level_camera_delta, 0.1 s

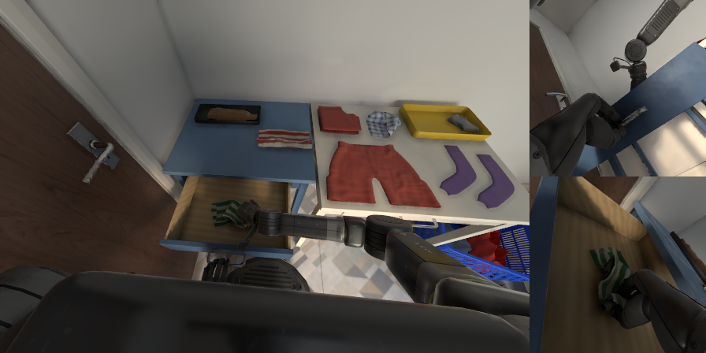R -71 706 249, 2 100 8, -74 -4 68, 5, tips 15 40 121, 20 58 123, 4 62 124, -13 60 122, -28 62 109. L -138 684 84, 6 45 89, -6 89 -45, 0, tips 15 -41 124, 20 -51 125, 4 -50 124, -14 -50 122, -28 -53 108. Base. Head 5 55. Camera 1374, 0 84 55, 100 0 0

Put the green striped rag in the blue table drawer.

R497502503500500500495t503522490i500489496m500493498r500500500l500499500 L499499498500499498500t503473487i499514493m500501499r504511495l502505498 B500500500
